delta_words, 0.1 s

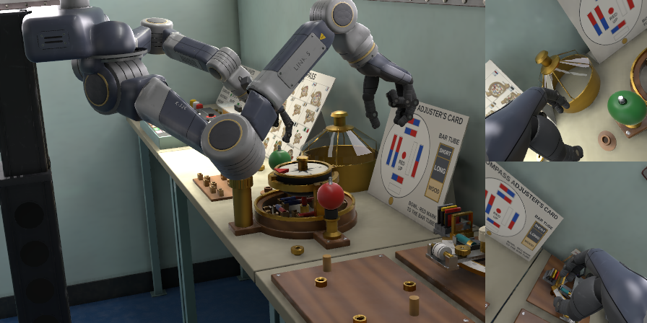R 261 303 1352, 0 100 0, 96 0 28, 34, tips 15 22 124, 24 71 125, 6 72 125, -10 40 66, -21 39 59. L 49 447 1847, -1 100 0, -96 -1 -29, 67, tips 15 -6 125, 24 -88 126, 7 -87 126, -10 -41 63, -22 -40 58. Base. Camera 588, -2 26 96, 100 6 0

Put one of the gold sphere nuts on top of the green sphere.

R right 0 open 1t500500500i500500500m500500500r500500500l500500500 L left 10 down 17 away 58 tipaway 0 close 1t500500500i500500500m500499500r500500501l500500501 B500500500
